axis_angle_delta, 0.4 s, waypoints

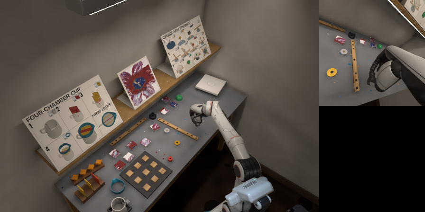R 633 -169 930, 1 0 -100, 97 -24 1, 0, tips 24 57 155, 26 76 158, 9 62 105, -14 57 94, -30 56 85. Base. Camera -181 663 2202, 59 -40 -70, -55 -83 0

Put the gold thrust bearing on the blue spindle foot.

position: -0.2 4.1 -1.4; rotation: 0.21 0.08 -0.97 0.5; gripper: 1.8; thumb: 0.0 -2.1 0.1; index: -0.1 1.9 -0.2; middle: 0.0 0.0 0.0; ring: 0.0 0.0 0.0; little: 0.0 0.0 0.0
base: 0.0 0.0 0.0
